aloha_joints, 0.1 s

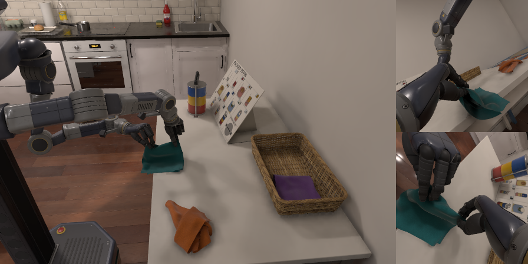R joints -10 94 -123 38 -52 53 122, 613 74 917, 23 -30 -92, 0 95 -31, 0, tips 17 42 122, 23 57 125, 6 56 124, -10 43 56, -22 42 51. L joints 78 -18 -59 99 76 -54 -83, 506 71 914, 61 -53 -58, -56 23 -80, 0, tips 15 -39 125, 25 -47 125, 8 -49 127, -10 -43 56, -22 -42 51. Torso joints 589. Base. Camera 629 -875 1604, 7 83 -55, 100 -8 0
[1.355, -0.316, -1.031, 1.723, 1.333, -0.945, -1.445, 0.00, 0.015, -0.039, 0.125, 0.025, -0.047, 0.125, 0.008, -0.049, 0.127, -0.010, -0.043, 0.056, -0.022, -0.042, 0.051, -0.171, 1.641, -2.147, 0.660, -0.907, 0.923, 2.130, 0.00, 0.017, 0.042, 0.122, 0.023, 0.057, 0.125, 0.006, 0.056, 0.124, -0.010, 0.043, 0.056, -0.022, 0.042, 0.051, 0.589, 0.000, 0.000, 0.000]

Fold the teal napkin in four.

[1.373, -0.343, -0.983, 1.670, 1.428, -0.966, -1.518, 0.00, 0.018, -0.063, 0.115, 0.021, -0.038, 0.121, 0.005, -0.037, 0.119, -0.010, -0.043, 0.056, -0.021, -0.041, 0.051, -0.209, 1.620, -2.164, 0.631, -0.923, 0.910, 2.137, 0.00, 0.018, 0.055, 0.117, 0.022, 0.050, 0.122, 0.006, 0.050, 0.121, -0.011, 0.042, 0.056, -0.022, 0.042, 0.052, 0.589, 0.000, 0.000, 0.000]
